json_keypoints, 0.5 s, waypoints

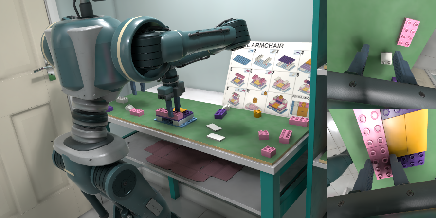R 320 -32 65, 1 0 -100, 100 -1 1, 30. L 375 239 106, 0 0 -100, -100 -3 0, 44. Base. Camera -535 -880 531, 64 68 -35, 69 -71 -12
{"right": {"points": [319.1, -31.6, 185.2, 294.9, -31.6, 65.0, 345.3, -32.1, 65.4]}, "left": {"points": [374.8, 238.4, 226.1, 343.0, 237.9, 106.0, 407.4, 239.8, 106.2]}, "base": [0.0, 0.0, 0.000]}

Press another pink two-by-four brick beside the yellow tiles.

{"right": {"points": [319.6, -32.6, 178.9, 309.5, -32.8, 58.9, 330.0, -33.1, 58.9]}, "left": {"points": [376.0, 238.1, 225.9, 344.0, 237.6, 105.8, 408.3, 239.5, 105.9]}, "base": [0.1, 0.0, 0.000]}
